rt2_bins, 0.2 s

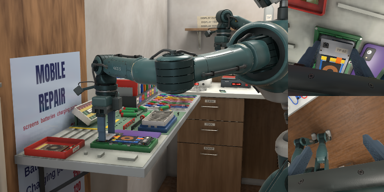R 346 -348 1101, 1 0 -100, 0 -100 0, 110. L 448 406 935, 0 1 -100, 26 -97 -1, 65. Base. Camera -188 1239 1230, 51 -84 -17, -86 -52 -1

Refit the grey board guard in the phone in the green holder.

0 128 128 128 128 128 128 0 128 128 128 128 128 128 81 128 128 128
